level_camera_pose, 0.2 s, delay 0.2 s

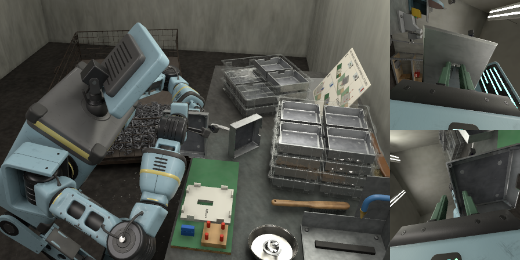R -31 647 1088, 14 31 94, -4 95 -31, 36. L -20 738 1127, -14 -31 -94, 3 -95 31, 21. Base. Camera 989, 0 54 84, 100 0 0
R492662522514531594496595469036 L495684532486469406503405531021 B500500500

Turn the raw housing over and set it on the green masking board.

R493664528514531594496595469036 L495684532486469406503405531000
